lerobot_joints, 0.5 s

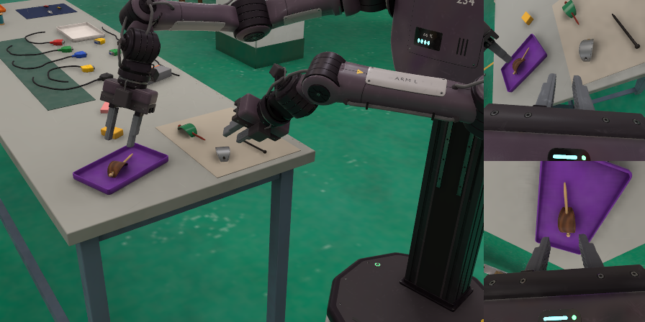R joints 64 45 -34 48 -80 -35 44, 659 -462 80, 35 -1 -94, -46 87 -18, 43. L joints 73 2 -78 71 -48 1 18, 505 -256 109, 3 -77 -64, -73 42 -54, 24. Torso joints 665. Camera 1278 529 655, -62 -61 -49, -70 71 1
{"right_j1.pos": 64.1, "right_j2.pos": 45.3, "right_j3.pos": -34.1, "right_j4.pos": 48.1, "right_j5.pos": -80.3, "right_j6.pos": -35.3, "right_j7.pos": 44.2, "right_grip.pos": 39, "left_j1.pos": 72.8, "left_j2.pos": 2.2, "left_j3.pos": -78.3, "left_j4.pos": 71.4, "left_j5.pos": -48.1, "left_j6.pos": 1.0, "left_j7.pos": 18.1, "left_grip.pos": 22, "t1.pos": 664.8}

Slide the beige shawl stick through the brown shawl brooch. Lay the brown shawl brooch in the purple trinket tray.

{"right_j1.pos": 75.5, "right_j2.pos": 51.9, "right_j3.pos": -52.9, "right_j4.pos": 54.9, "right_j5.pos": -84.0, "right_j6.pos": -22.1, "right_j7.pos": 55.2, "right_grip.pos": 39, "left_j1.pos": 72.9, "left_j2.pos": 2.1, "left_j3.pos": -78.2, "left_j4.pos": 71.3, "left_j5.pos": -48.1, "left_j6.pos": 1.1, "left_j7.pos": 18.1, "left_grip.pos": 22, "t1.pos": 664.2}
